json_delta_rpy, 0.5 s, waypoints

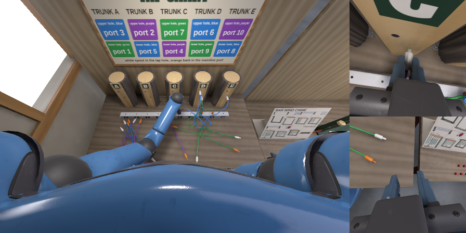R 209 -549 1093, 50 -22 -84, 20 -91 36, 36. L 629 -9 1010, 58 1 -82, 1 -100 0, 15. Base. Head 0 62. Camera 93 0 1738, 47 0 -88, 0 -100 0

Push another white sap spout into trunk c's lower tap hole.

{"right": {"position": {"x": 0.7, "y": 0.0, "z": -0.1}, "rotation": {"roll": 0.1, "pitch": 0.3, "yaw": 0.4}}, "left": {"position": {"x": -3.5, "y": 0.1, "z": -2.1}, "rotation": {"roll": -0.1, "pitch": 0.5, "yaw": 0.0}, "grip": 0.27}, "base": {"forward": 0.0, "left": 0.3, "turn_left": 0.1}}
